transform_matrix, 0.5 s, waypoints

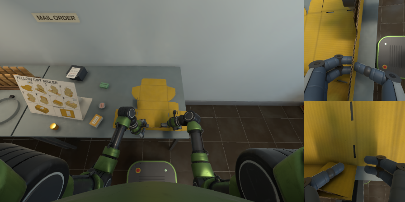R 401 -126 24, 8 14 -99, -1 -99 -14, 40, tips 0 -29 130, 12 28 131, -12 27 131. L 386 45 49, 24 -41 -88, -96 0 -26, 0, tips 0 6 125, 12 -8 128, -12 -7 128. Base. Head 0 60. Camera 96 -1 925, 50 0 -87, 0 -100 0
right matrix: 0.996 -0.008 0.083 0.401 -0.020 -0.990 0.141 -0.126 0.081 -0.142 -0.987 0.024; gripper: 0.040; thumb: 0.000 -0.029 0.130; index: 0.012 0.028 0.131; middle: -0.012 0.027 0.131
left matrix: -0.112 -0.965 0.238 0.386 -0.911 0.004 -0.413 0.045 0.398 -0.263 -0.879 0.049; gripper: 0.000; thumb: 0.000 0.006 0.125; index: 0.012 -0.008 0.128; middle: -0.012 -0.007 0.128
base: 0.000 0.000 0.000
head: -0.002 1.048

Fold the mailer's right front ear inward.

right matrix: 0.996 -0.018 0.090 0.447 -0.032 -0.986 0.162 -0.193 0.086 -0.164 -0.983 0.024; gripper: 0.043; thumb: 0.000 -0.031 0.129; index: 0.012 0.029 0.131; middle: -0.012 0.029 0.131
left matrix: -0.110 -0.966 0.234 0.387 -0.911 0.004 -0.413 0.045 0.397 -0.259 -0.880 0.044; thumb: 0.000 -0.005 0.119; index: 0.012 0.007 0.117; middle: -0.012 0.006 0.119
